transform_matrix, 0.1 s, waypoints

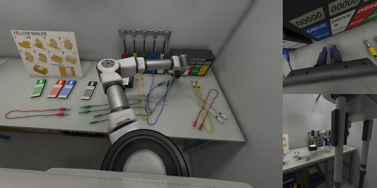R 807 -198 43, 49 -9 -86, -14 -99 2, 20. Base. Head 4 54. Camera 243 5 580, 59 4 -81, 6 -100 0
matrix: 0.857 -0.143 0.494 0.807 -0.115 -0.990 -0.086 -0.198 0.502 0.017 -0.865 0.043; gripper: 0.020
base: 0.000 0.000 0.000
head: 0.063 0.944

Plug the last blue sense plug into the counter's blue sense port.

matrix: 0.859 -0.140 0.493 0.792 -0.113 -0.990 -0.084 -0.195 0.500 0.016 -0.866 0.057
head: 0.060 0.942
